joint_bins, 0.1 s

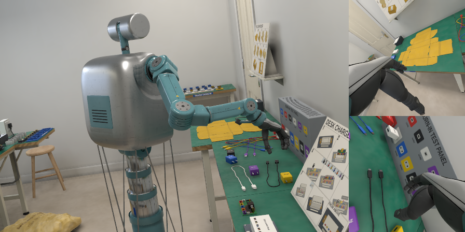R joints -42 41 46 106 42 -52 -1, 243 -637 897, -10 -24 -97, 95 -33 -2, 59, tips 15 10 125, 24 84 125, 6 84 125. L joints 14 6 -19 143 -4 -115 18, 375 165 1015, 0 0 -100, -100 0 0, 96, tips 15 12 123, 21 -106 124, 4 -106 125. Torso joints 378. Base. Camera -1151 -1555 1424, 67 72 -20, 70 -69 -15

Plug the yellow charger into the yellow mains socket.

133 124 131 123 109 121 141 159 128 128 128 128 128 128 128 128 128 128 128 128 128 128 128 128 255 128 128 128 128 128 128 128 128 128 128 128 128 128
